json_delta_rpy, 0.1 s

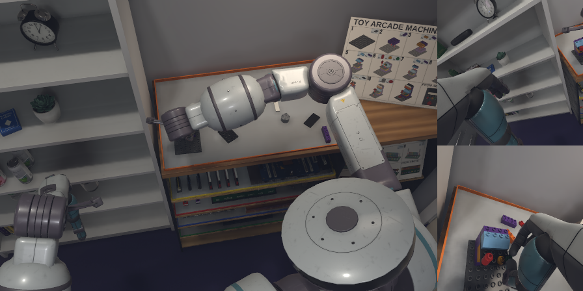R 773 36 67, 4 -6 -100, 63 -78 7, 0, tips 24 43 134, 27 71 136, 9 55 84. L 561 473 274, 0 0 -100, -100 0 0, 119, tips 21 14 152, 30 -130 154, 6 -130 154. Camera 28 340 1183, 49 -26 -83, -47 -88 0

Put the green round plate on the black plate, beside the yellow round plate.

{"right": {"position": {"x": -0.1, "y": 0.1, "z": -0.6}}}
